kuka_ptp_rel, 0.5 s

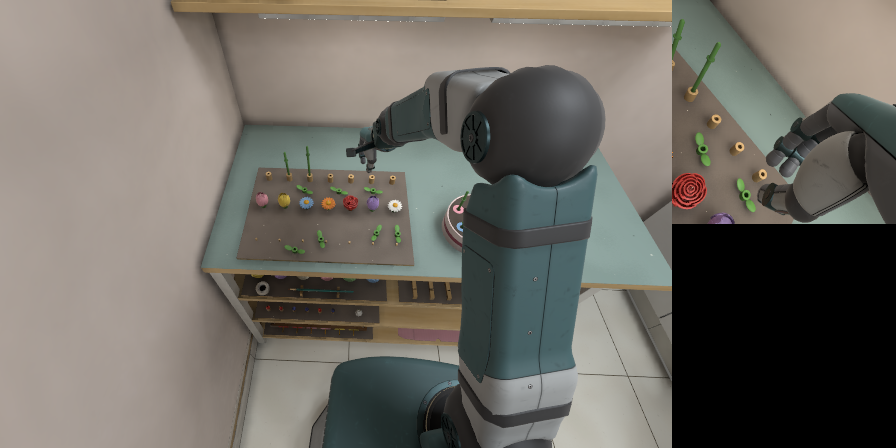R joints -17 29 105 10 0, 623 186 188, 0 0 -100, 96 29 0, 17, tips 15 31 124, 24 62 125, 6 63 125. Torso joints 629. Camera 11 183 790, 56 8 -82, 14 -99 0

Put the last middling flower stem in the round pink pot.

PTP_REL {A1 -8.05, A2 10.49, A3 -18.56, A4 7.96, A5 0.06}
GRIP(16.8)
